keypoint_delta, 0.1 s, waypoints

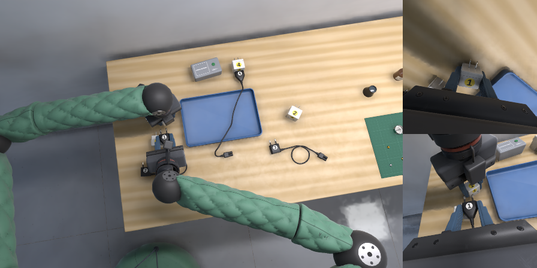R -117 979 194, -14 64 75, 98 -1 19, 33. L -120 1025 276, 0 100 0, 84 -1 55, 39. Camera 1042, 0 98 21, 100 0 0

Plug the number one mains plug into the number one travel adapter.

R500500504513500503487500497 L495475501489501490512501506
